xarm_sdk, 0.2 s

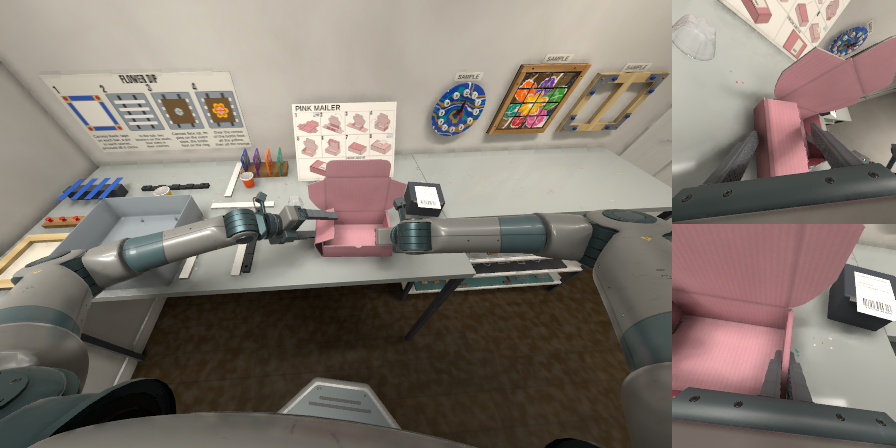R 621 -112 820, 62 7 -78, 12 -99 1, 9. L 599 100 874, 54 -66 -52, 7 -58 81, 96. Base. Camera 134 9 1410, 66 7 -75, 11 -99 0
right.set_servo_cartesian([621.3, -112.1, 820.3, 179.0, -38.7, 7.6])
right.set_gripper_position(60)
left.set_servo_cartesian([598.7, 99.9, 873.8, 122.4, -15.5, 29.6])
left.set_gripper_position(639)
base.move(0.0, 0.0, 0.0)

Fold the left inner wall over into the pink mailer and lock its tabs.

right.set_servo_cartesian([621.1, -110.9, 820.2, 178.8, -38.7, 7.8])
right.set_gripper_position(46)
left.set_servo_cartesian([598.6, 98.8, 873.5, 122.1, -15.4, 29.5])
left.set_gripper_position(638)
base.move(0.2, -0.1, 0.0)
